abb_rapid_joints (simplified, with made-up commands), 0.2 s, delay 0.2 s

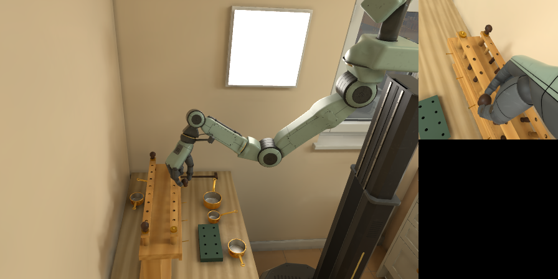R joints -2 37 83 22 -102 -34, 698 103 361, -18 -6 -98, 69 71 -17, 12, tips 19 34 149, 20 78 150, 8 52 87, -13 48 77. Torso joints 833. Base. Camera 571 1096 1147, 3 -86 -51, -100 -7 5
MoveAbsJ [-1.6,37.0,83.3,22.0,-101.9,-34.0], v10, fine, tool0;
g_MoveTo 12.0;
Set_thumb [19.3,34.1,149.0];
Set_index [20.4,78.3,150.3];
Set_middle [8.4,52.1,86.9];
Set_ring [-13.4,48.5,77.3];
Set_torso [833.4];
Set_base [0.0,0.0,0.0];

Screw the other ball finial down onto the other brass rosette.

MoveAbsJ [-8.1,47.9,70.2,28.4,-100.1,-49.9], v400, fine, tool0;
g_MoveTo 10.0;
Set_thumb [19.4,35.3,148.9];
Set_index [20.4,76.3,149.7];
Set_middle [8.3,52.3,87.0];
Set_ring [-13.4,48.5,77.4];
Set_base [0.1,0.0,0.0];
